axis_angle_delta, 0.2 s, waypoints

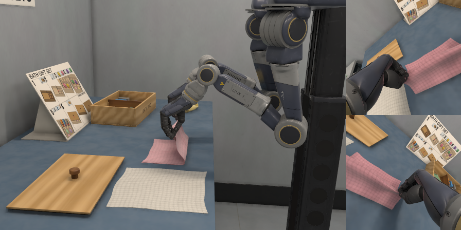R 392 -111 105, 0 5 -100, 100 -1 -1, 0, tips 14 39 123, 21 47 125, 4 46 125, -13 47 121, -27 49 109. L 393 107 105, 0 -5 -100, -100 1 0, 0, tips 14 -43 122, 22 -47 125, 3 -45 125, -13 -47 122, -28 -49 109. Base. Camera 301 1261 475, 8 -96 -26, -100 -8 2

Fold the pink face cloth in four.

right position: 2.1 0.0 -0.7; rotation: 0.18 -0.93 -0.33 0.2; gripper: 0.0; thumb: 0.6 3.1 -1.6; index: -0.2 -1.8 -1.0; middle: 0.1 -0.9 -0.6; ring: 0.0 0.1 0.0; little: 0.0 0.0 0.0
left position: 2.2 0.0 -0.7; rotation: -0.27 -0.96 0.04 0.2; thumb: 0.5 -2.5 -1.4; index: -0.4 1.9 -1.0; middle: 0.2 0.7 -0.5; little: 0.0 0.0 0.0
base: 0.0 0.0 0.0
